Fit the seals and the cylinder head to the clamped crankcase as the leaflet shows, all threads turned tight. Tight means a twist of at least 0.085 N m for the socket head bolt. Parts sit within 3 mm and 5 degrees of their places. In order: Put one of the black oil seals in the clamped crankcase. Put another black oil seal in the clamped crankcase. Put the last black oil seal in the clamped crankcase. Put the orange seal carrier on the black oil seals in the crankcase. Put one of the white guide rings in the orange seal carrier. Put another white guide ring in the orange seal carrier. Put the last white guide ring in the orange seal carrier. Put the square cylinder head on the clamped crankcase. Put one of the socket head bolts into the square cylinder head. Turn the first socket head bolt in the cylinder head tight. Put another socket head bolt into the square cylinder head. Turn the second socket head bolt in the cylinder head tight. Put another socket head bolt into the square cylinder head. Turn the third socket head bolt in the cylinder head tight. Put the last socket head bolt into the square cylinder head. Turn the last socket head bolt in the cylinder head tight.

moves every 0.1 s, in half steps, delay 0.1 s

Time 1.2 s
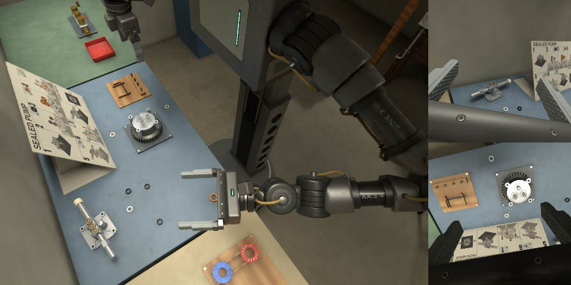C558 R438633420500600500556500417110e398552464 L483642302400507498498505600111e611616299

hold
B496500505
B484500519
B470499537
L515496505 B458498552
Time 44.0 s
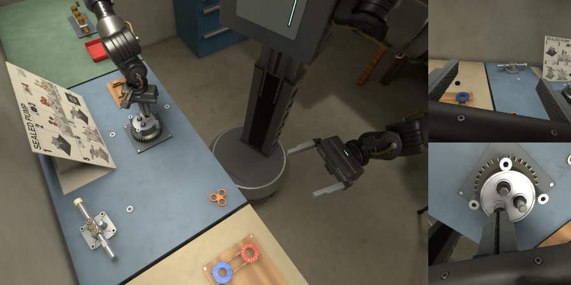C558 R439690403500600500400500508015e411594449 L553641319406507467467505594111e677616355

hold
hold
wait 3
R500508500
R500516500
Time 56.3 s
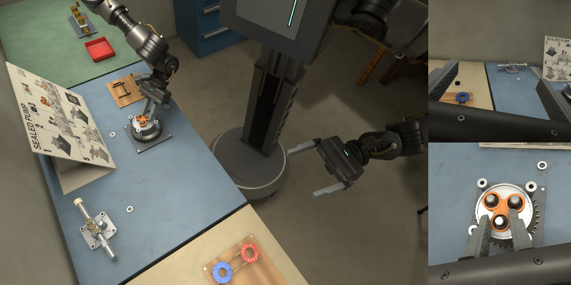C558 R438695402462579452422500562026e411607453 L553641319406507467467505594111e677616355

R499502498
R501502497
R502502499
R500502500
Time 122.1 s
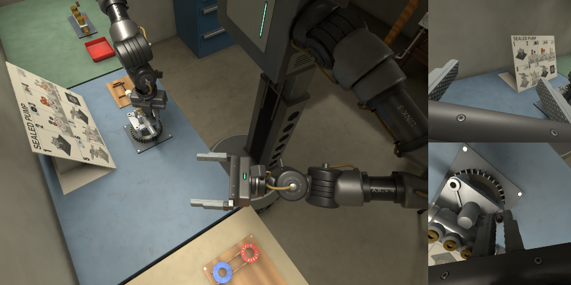C558 R448691397500600500599500513012e424592445 L490641315401507508508505600111e618615299

R500500500500374500500e509468485
R500500500500372500500
R500498500500372500500
R500498500499374498500e510470487
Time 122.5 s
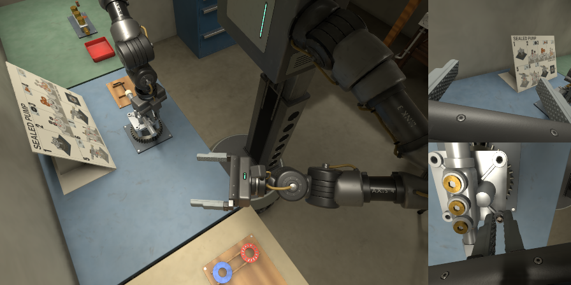C558 R448691397500600500552500586012e426586442 L490642315401507508508505600111e618615298

R501500502499374498500
R498500501498374501500
R500500500498374501500
R500498500500374500500e506488493
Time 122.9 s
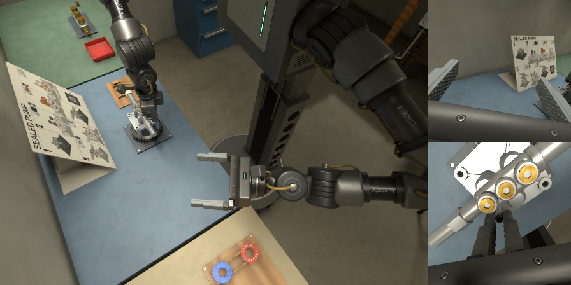C558 R448691397500600500466500594012e428580439 L490642315401507508508505600111e618615299

R501500502500372500500e503498497
R500500500500372500500e500502500
R498500501500374500500e497504503
R500500500499374498500
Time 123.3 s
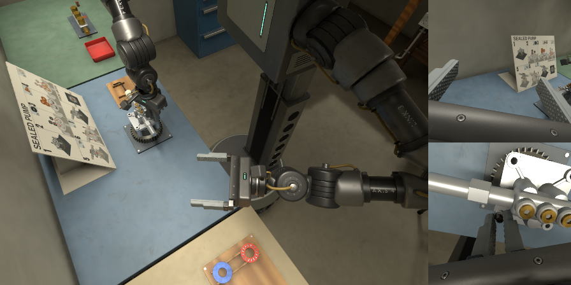C558 R448691397500600500405500532012e429580439 L490642315401507508508505600111e618615299

R501500502499374498500e500502500
R500500500500372500500
R500500500498372501500e500504500
R500500500500374500500e497504503
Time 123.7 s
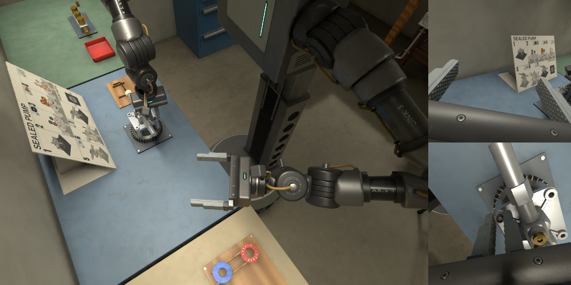C558 R448691397500600500416500446012e429579439 L490641315401507508508505600111e618615299

R501500502500374500500e497508503
R498498501500374500500
R500500500500372500500
R500500500500392500488
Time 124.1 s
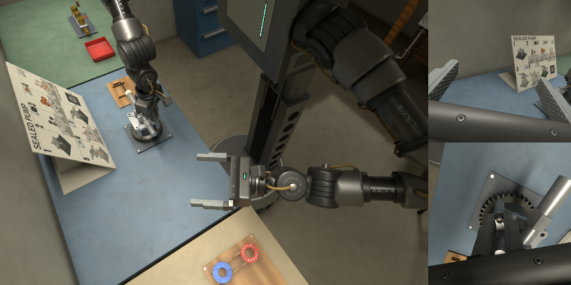C558 R448691397500600500490500401012e430578438 L490641315401507508508505600111e618615298

R503500501500438500500
R500498500500478500500
hold
R500498500499520498500
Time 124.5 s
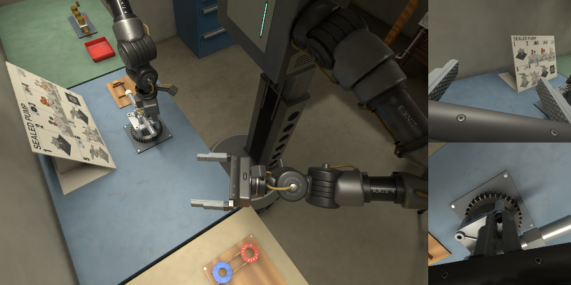C558 R448691397500600500529500404009e431577437 L490641315401507508508505600111e618615298

R500498500500566500500
R500498500500606500500
R500498500500624500500
R500498500500626500500
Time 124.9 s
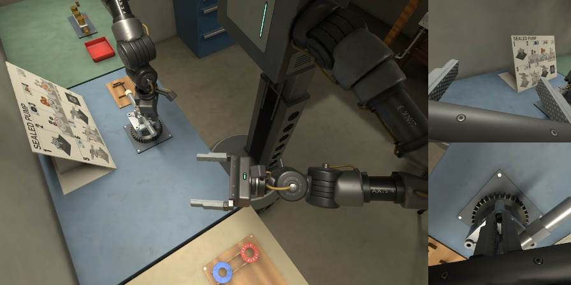C558 R448691397500600500478500402009e428581440 L490642315401507508508505600111e618615298

R500498500500626500500
R500498500500626500500
R500498500500626500500
R500498500500628500500e492522512
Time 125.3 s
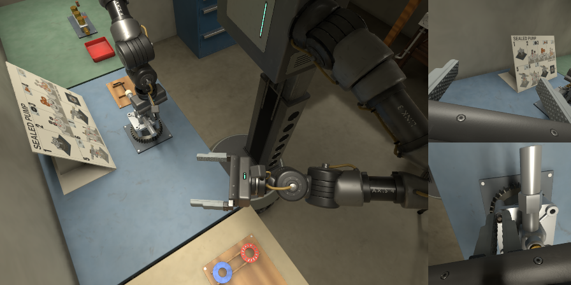C558 R448691397500600500410500456009e425588443 L490641315401507508508505600111e618615298

R500498500500628500500
R500498500500626500500
R500498500500626500500
R500498500500626500500
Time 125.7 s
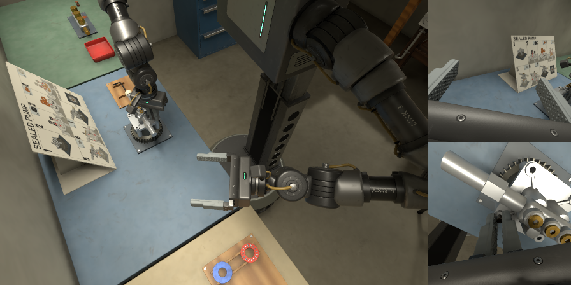C558 R448691397500600500410500543009e424593446 L490641315401507508508505600111e618615298

R500498500500626500500
R500498500500628500500e498512505
R500498500502628499500e501496497
R500498500502626499500
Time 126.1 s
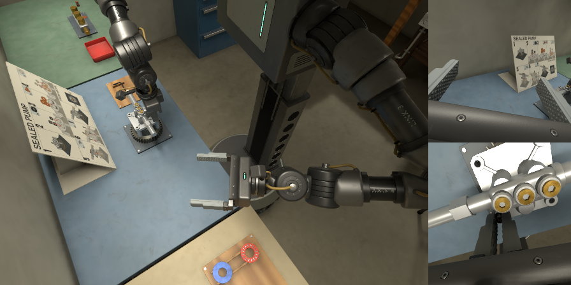C558 R448691397500600500477500597009e423596447 L490641315401507508508505600111e618615298

R500498500500626500500e500494500
R500498500500626500500
R500498500500626500500e501500497
R500498500500626500500e500496500
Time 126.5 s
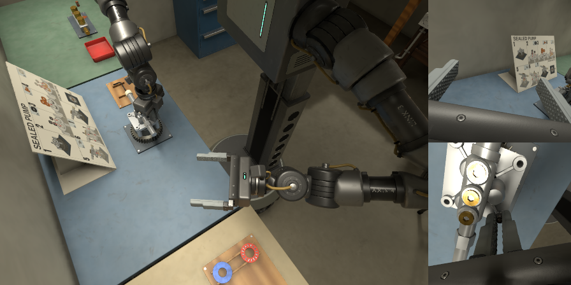C558 R448691397500600500553500585009e423597447 L490641315401507508508505600111e618615299

R500498500500626500500e501500497
R500498500500628500500e500494500
R500498500500628500500
R500498500500628500500e499510503
